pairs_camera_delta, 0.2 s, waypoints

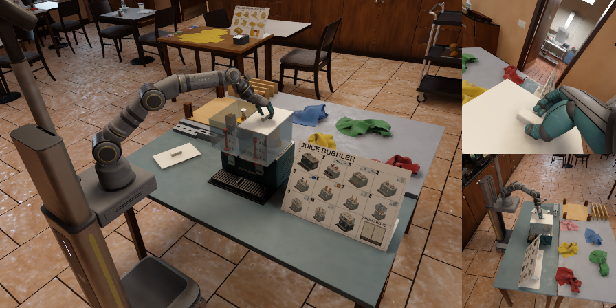R 145 -164 1415, 28 63 72, 80 27 -54, 25, tips 13 20 105, 17 58 105, 4 59 106. Base. Camera 1005, -7 -83 -55

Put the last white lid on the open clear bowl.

position x=-23 y=-28 z=-2 rotation rx=-0.5 ry=+0.6 rz=+0.9 thumb thumb_x=+0 thumb_y=+0 thumb_z=+0 index index_x=+0 index_y=+0 index_z=+0 middle middle_x=+0 middle_y=+0 middle_z=+0 | base forward=+0 left=+0 turn_left=+0.0
